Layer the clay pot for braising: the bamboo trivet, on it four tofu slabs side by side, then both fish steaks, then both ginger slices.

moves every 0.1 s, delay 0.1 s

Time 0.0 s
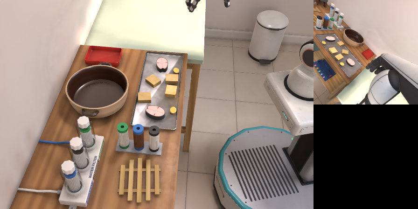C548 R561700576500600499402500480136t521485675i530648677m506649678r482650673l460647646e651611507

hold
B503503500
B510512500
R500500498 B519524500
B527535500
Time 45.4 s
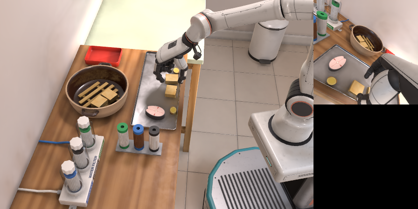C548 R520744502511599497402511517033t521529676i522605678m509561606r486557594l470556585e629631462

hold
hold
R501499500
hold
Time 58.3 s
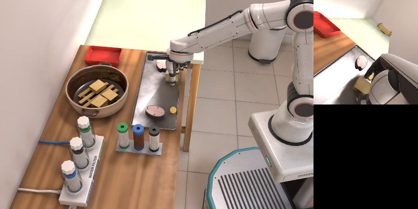C548 R522755520500600500502500600034t521527677i522605678m509562606r486557594l470555584e611635465

R500504500
R501504500
R501499500
R501499500
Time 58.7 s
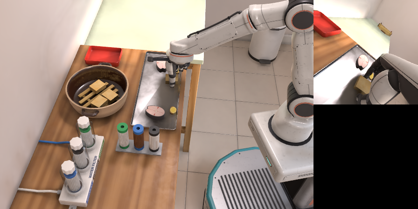C548 R522756520500600500502500600034t521528677i522605678m509562606r486557594l470555584e610635465

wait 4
R501499500
R501498500t500503500i500498500
Rt500505500i500496500
Rt500505500
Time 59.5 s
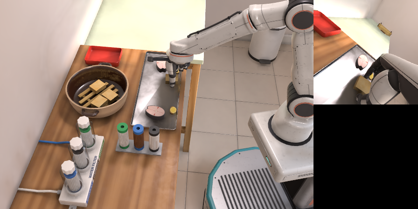C548 R522756520500600500502500600032t521529677i522604678m509562606r486557594l470555584e611635465

Rt500505500i500496500
Rt500505500i500496500
Ri500496500
Rt500500499i499500500
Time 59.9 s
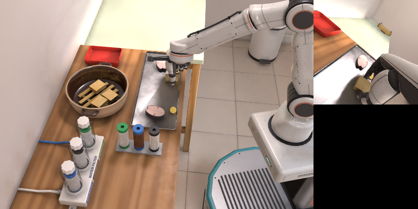C548 R522756520500600500502500600024t522535677i522599678m509561605r486557594l470555584e611635465

Rt500503499i500497499m500500498r500500498l501500499
Rm500500496r500500496l501501497
Rm500500496l501501497
Rm500500496r500501496l500501497
Rm500500497
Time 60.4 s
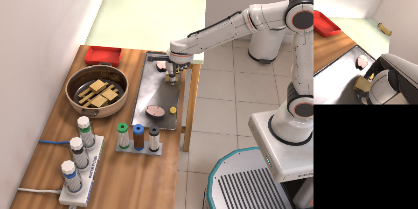C548 R522756520500600500502500600022t522537676i522597677m509562601r486557590l470557581e611635465

Rt500502500
R501497500l501500499
R501484500500498500500m500500499r500500499
R498469499500494500500
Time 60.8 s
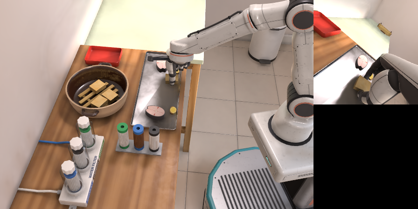C548 R522753520500600500500500600021t522537676i522597677m509562599r486558588l470557579e612634465

R490459496500491500500
R481456493500489499500
R468462489500487499500
R457473486500486500500
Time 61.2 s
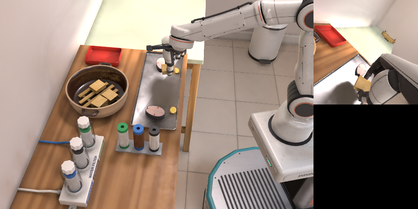C548 R513735518501600500484500599021t522537676i522597677m509562598r486558588l470557579e617633463

R452485484500486500500
R450490483500485501500
R449495483499485501500
R448497483500485501500
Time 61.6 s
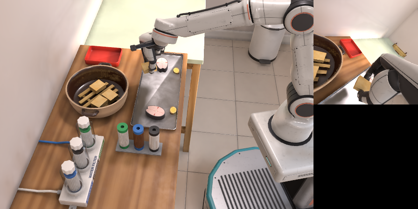C548 R491730510502600500462501593021t522537676i522597677m509562598r486558588l470557579e605637464

R448500483500485501500
R449500482499485502500
R448500483499485502500
R449500483500485502500
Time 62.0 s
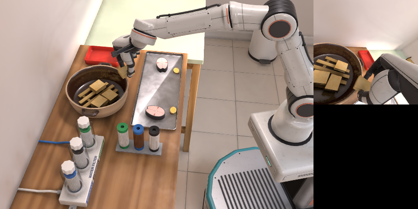C548 R468730503502600500442501582021t522537676i522597677m509562598r486558588l470557579e591644465

R449500483500486502500
R448500483500487502500
R449501484500488502500
R452503485499490502500
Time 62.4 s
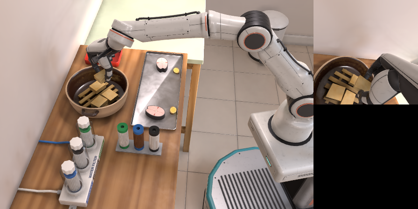C548 R445731495502600501427501568021t522537676i522597677m509562598r486558588l470557579e574657465

R463506488499494502500
R473508491
R486505496
R496501499500500502500
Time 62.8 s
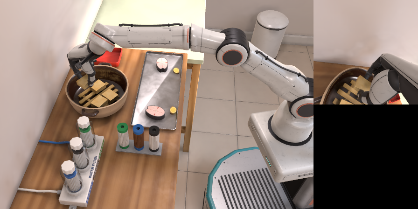C548 R433734491502600500423501564021t522537676i522597677m509562598r486558588l470557579e564670465

hold
hold
hold
R501512500500500501500
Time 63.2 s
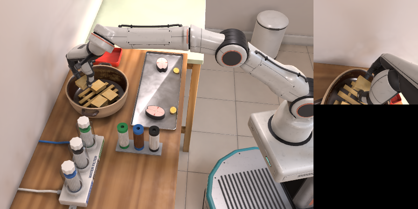C548 R433734491501600500423500564021t522537676i522597677m509562598r486558588l470557579e564670465

R502525500499499502500
R502534500
R501533500
R501528500
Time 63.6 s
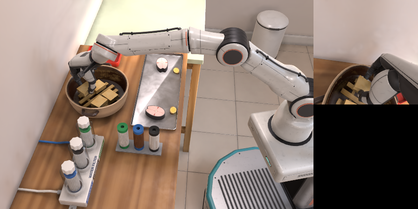C548 R433747491499600499423500563021t522537676i522597677m509562598r486558588l470557579e565669465

R501520500
R501509500t500499500i499500500m500500502r500500501l500500501
Rt500496500i500503501m500500503r500500503l500500502
Rt500494500i500504501m500502505r500501504
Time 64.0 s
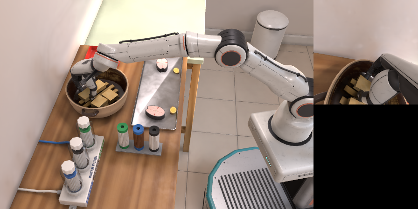C548 R433752491499600499423500563023t521536676i522599678m509561600r486558589l469557580e564670465

Rt500494500i500504500m500500503r500500503l500500502
Rt500495500m500500503r500500503l500500502
Rt500496501m500500502l500500502
Rm500500502r500499502
Rl501499501
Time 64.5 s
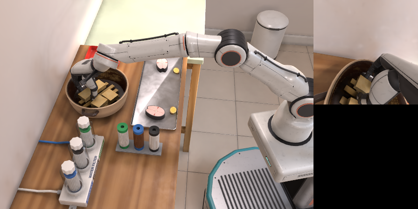C548 R433752491499600499423500563031t521530677i522603678m509562605r486557594l470556584e564670465

Ri500499500l501499501
Rt500499500
R501497500
R501489500l500500501
R501478500
R502467500t500501499
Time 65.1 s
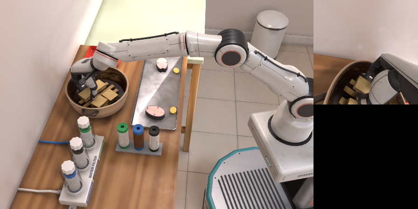C548 R433748491499600499423500563032t521529677i522602678m509562605r486557594l470556585e565669465

R502464500
R501465500t500501500
R501471500
R501483500
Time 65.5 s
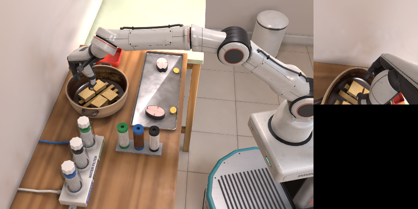C548 R433734491499600499423499563031t521530677i522602678m509562605r486557594l469556585e566668465

hold
hold
hold
hold
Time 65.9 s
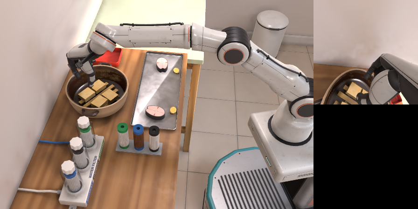C548 R433733492499600499423500563031t521530677i522603678m509562605r486557594l469556585e566668465

Rt500499500i500502501m500500501
Rt500489502i501514503m499501517
Rt500473502i502528502m498515545
Rt500462500i507533500m497554565
Rt500469497i506527497m499581550
Rt500481496i509517496m502568522
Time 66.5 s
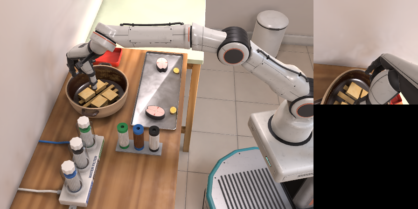C548 R433733492499600499423500563099t521497678i527637680m506596668r486557594l469556585e566668465

Ri506508498m503532502
Rm502511499
hold
hold
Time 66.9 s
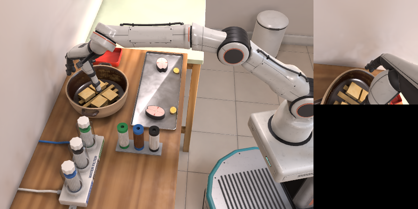C548 R433733492499600499423500563136t521484675i534647678m509648677r486557594l469556585e566668465

hold
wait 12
R513499507500498500500t500508502i500498501m500496501
R526499515500495500500t500513502i500492501m500491501
R536498523500492500500t500516501i500488500m500487500
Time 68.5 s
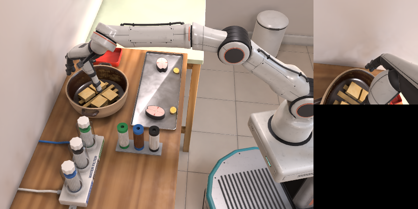C548 R436733494499600500421500561136t521489676i534646678m509647678r486557594l469556585e571661467

R540499525500490500500t500511500i500490500m500489500
R544500527500489500500t500509500i500491500m500488500
R545499528500489500500t500511500i500489500m500488500
R544499528500489499500t500512500i500490500m500488500
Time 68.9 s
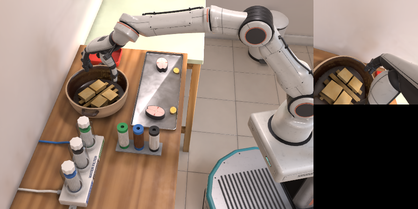C548 R454733505498600500412499548104t521505677i534631679m509630678r486557594l469556585e588647471

R543500527500488499500t500510500i500491500m500488500
R543500527500488499500t500509500i500490500m500488500
R545499528500488499500t500508500i500490500m500489500
R544499528499487499500t500502500i500491500m500495500
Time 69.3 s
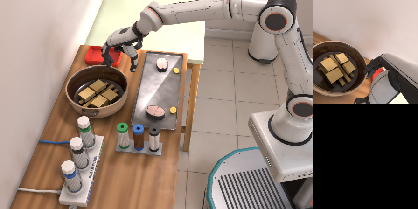C548 R473733517498600501405498531076t521518677i534617678m509615678r486557594l469556585e601640474

R544500528499487498500t500502500m500497500
R544501527500488498500t500499500i500499500
R544503527500488499500t500502499i500499499m500498499r500501497l501500498
R543506527499488499500t500502500m500500499r499500500l501500500
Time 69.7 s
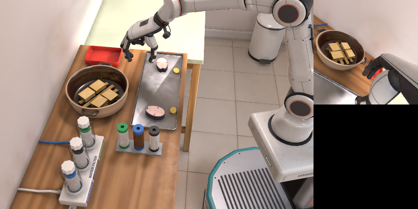C548 R492733529499600501401498512069t521521677i534611678m509610678r486557594l470556585e610637477

R542511526499489498500t500503500i500498500m500499500r500500499l500500499
R537518523499490498500t500501500i500501500m500501501r500500501l500500501
R531525519500491498500i500501500
R518527511500494499500
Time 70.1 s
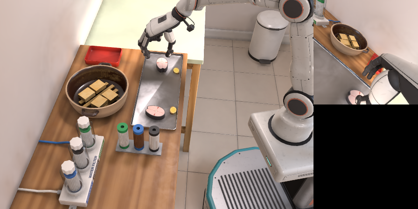C548 R509739540499600500400499496065t522523677i533610678m509610678r486557593l470556584e613637482

R508525503
R502515500
hold
hold
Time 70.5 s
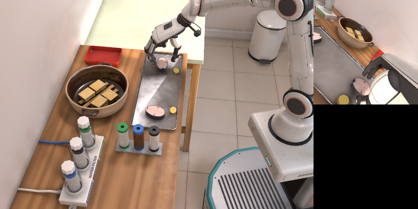C548 R512748542499600500400499492066t521523677i534610678m509610678r486557594l470556585e611639484

hold
R500500499
R499501500
R498502501500500499500
R497503501
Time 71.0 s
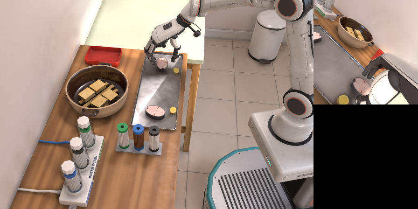C548 R512749542500600500400500493066t522523677i534610678m509610678r486557594l470556585e611639485

R497504501
R498503501
R498503501
R499504500
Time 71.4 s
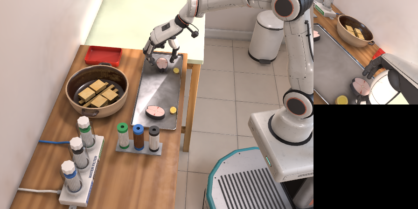C548 R510750543500600500400500493066t521523677i534610678m509610678r486557594l470556585e609640486

R500505500
R501505499
R501504499
R500504499
